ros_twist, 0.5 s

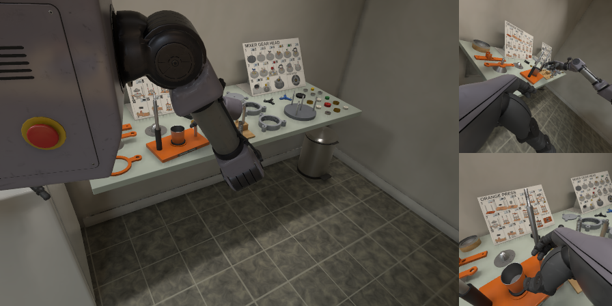R 555 -343 912, 28 65 -71, 92 -39 1, 45, tips 15 17 125, 23 77 125, 5 77 126, -11 40 66, -27 37 59. L 226 74 951, -33 -84 -44, -94 34 6, 96, tips 15 12 123, 26 -105 124, 5 -106 125, -11 -40 66, -27 -37 60. Base. Camera -435 -183 1479, 77 -25 -58, -26 -96 6

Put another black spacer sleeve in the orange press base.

right_twist: {linear: {x: 0.127, y: -0.192, z: -0.020}, angular: {x: 0.24, y: -0.09, z: -0.16}}
right_gripper: {position: 0.045}
right_thumb: {thumb_x: 0.000, thumb_y: 0.000, thumb_z: 0.000}
right_index: {index_x: 0.000, index_y: 0.000, index_z: 0.000}
right_middle: {middle_x: 0.000, middle_y: 0.000, middle_z: 0.000}
right_ring: {ring_x: 0.000, ring_y: 0.000, ring_z: 0.000}
right_little: {little_x: 0.000, little_y: 0.000, little_z: 0.000}
left_twist: {linear: {x: 0.000, y: 0.000, z: 0.000}, angular: {x: 0.00, y: 0.00, z: 0.00}}
left_gripper: {position: 0.096}
left_thumb: {thumb_x: 0.000, thumb_y: 0.000, thumb_z: 0.000}
left_index: {index_x: 0.000, index_y: 0.000, index_z: 0.000}
left_middle: {middle_x: 0.000, middle_y: 0.000, middle_z: 0.000}
left_ring: {ring_x: 0.000, ring_y: 0.000, ring_z: 0.000}
left_little: {little_x: 0.000, little_y: 0.000, little_z: 0.000}
cmd_vel: {linear: {x: 0.000, y: 0.000}, angular: {z: 0.000}}
